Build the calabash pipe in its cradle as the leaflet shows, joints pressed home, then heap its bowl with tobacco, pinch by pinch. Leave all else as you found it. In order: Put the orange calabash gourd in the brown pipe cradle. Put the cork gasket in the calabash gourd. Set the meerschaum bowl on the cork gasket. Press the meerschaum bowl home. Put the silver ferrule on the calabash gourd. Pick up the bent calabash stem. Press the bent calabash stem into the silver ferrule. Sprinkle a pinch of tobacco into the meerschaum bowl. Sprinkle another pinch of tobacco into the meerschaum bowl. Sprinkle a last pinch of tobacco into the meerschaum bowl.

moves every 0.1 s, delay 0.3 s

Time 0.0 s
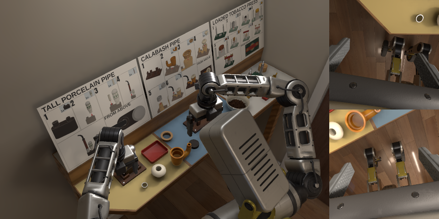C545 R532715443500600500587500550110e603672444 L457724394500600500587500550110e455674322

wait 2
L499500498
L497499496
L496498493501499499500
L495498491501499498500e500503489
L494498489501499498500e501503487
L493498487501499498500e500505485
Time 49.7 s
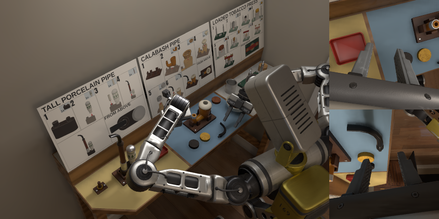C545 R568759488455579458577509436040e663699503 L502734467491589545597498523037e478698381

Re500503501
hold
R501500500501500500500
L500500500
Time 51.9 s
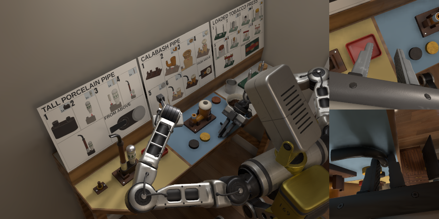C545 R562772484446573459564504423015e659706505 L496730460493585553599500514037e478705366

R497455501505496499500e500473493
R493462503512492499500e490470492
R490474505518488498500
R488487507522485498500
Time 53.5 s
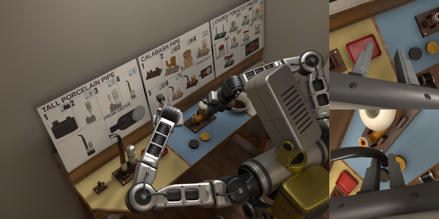C545 R544747494463591519593536511015e634675491 L496730460493585553599500514037e478705366

R483499507524484498500
R484500507524484498500
R484500506523484499500
R486500505519487499500
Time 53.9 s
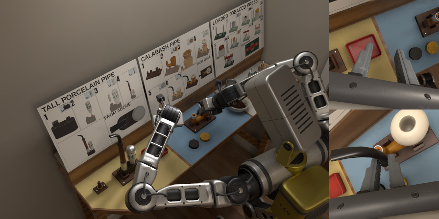C545 R537746497458581541587522544015e625671485 L496730460493585553599500514037e478705366

R490500504514490499500
R495499502508495500500
hold
hold
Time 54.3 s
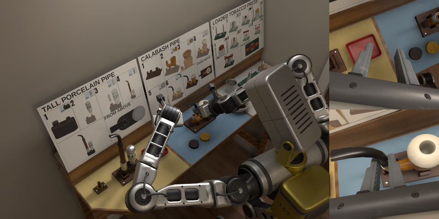C545 R531746500450567555575503566015e618669479 L496730460493585553599500514037e478705366

R500500500500500500500
R500502500
R500509500500501499500e493503498
R500517501e489506498
R500518501501501499500e490508501
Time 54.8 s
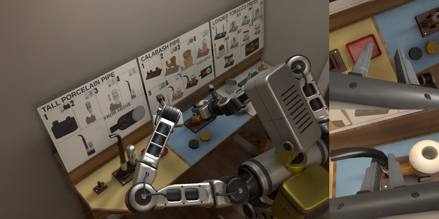C545 R530746500448564556573500568015e617669479 L496730460493585553599500514037e478705366

R500514500
R500507499
hold
hold
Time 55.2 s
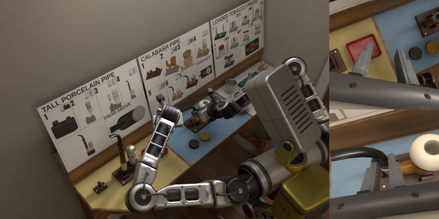C545 R530752500449564557574499567015e614672479 L496730460493585553599500514037e478706366

R500505500
R500508500
R500510500
R501511500
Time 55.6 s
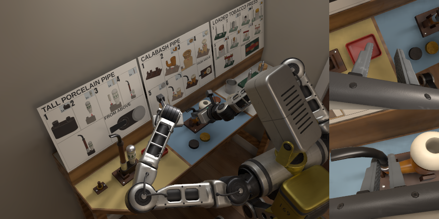C545 R530753500449564558574498567015e613672479 L496730460493585553599500514037e478705366

R501511500
hold
hold
R502505500
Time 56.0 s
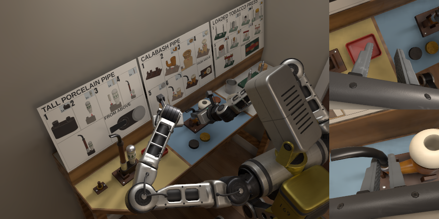C545 R529753500449563559574498567015e612673479 L496730460493585553599500514037e478705366

R502501500
R501498500
R501495500
R500495500
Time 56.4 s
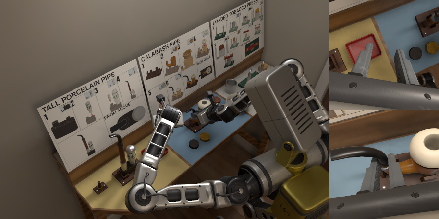C545 R529753500449563559574498567015e612673479 L496730460493585553599500514037e478706366

hold
hold
R500499500
hold
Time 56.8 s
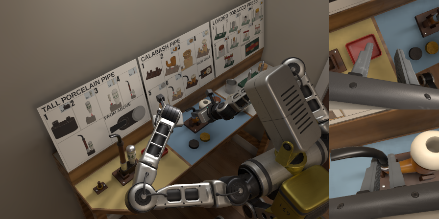C545 R530752500450564557574499567015e613672479 L496730460493585553599500514037e478706366

hold
R500503500
R500505500500500500519
R500504500
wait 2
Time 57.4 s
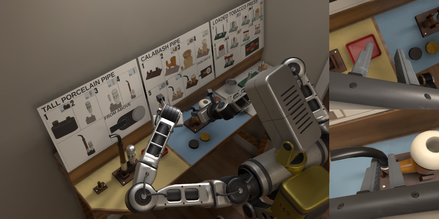C545 R530752500449564558574499567015e613672479 L496730460493585553599500514037e478705366

R501499498
R507491492
R515483487499500499500
R524481493496500496500
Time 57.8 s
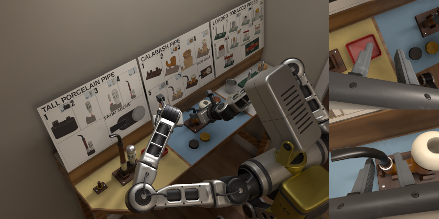C545 R530753500449564558574499567034e613673479 L496730460493585553599500514037e478705366

R532485505492500493500e535483501
R538489519488500489500e542491511
R542492529485500486500
R544494534483500485500
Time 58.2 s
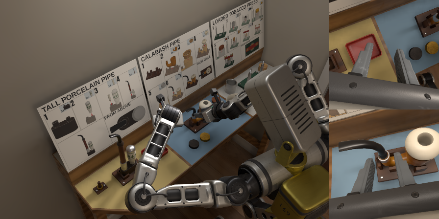C545 R536747497451567556574498567034e619667478 L496730460493585553599500514037e478706366

R545496534482500485497
R545497533482500484500
R545498532483500484500
R545500532483500484500e515525518
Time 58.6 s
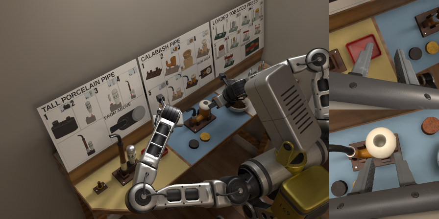C545 R553743508465585540574499567034e638667485 L496730460493585553599500514037e478706366

R544501531483500485500e508524516
R537502526486500487500e502523514
R527501519491500490500e499518510
R514501510495500494500e498509505
